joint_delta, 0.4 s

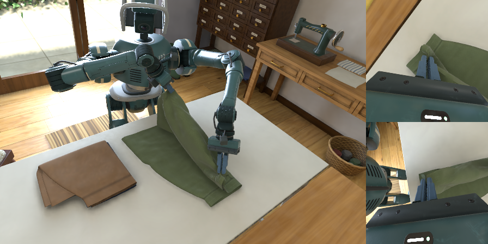R joints 109 30 -76 105 -53 75 -24, 349 24 1060, -14 56 -81, 97 25 0, 4. L joints 114 19 -127 66 -70 47 -7, 679 128 900, 49 -14 -86, -68 -68 -27, 6. Torso joints 262. Base. Camera 1176 -321 1639, -68 35 -64, 37 92 12

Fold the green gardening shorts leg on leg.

R500500500500501500500497 L500500500501499499501501 B500500500
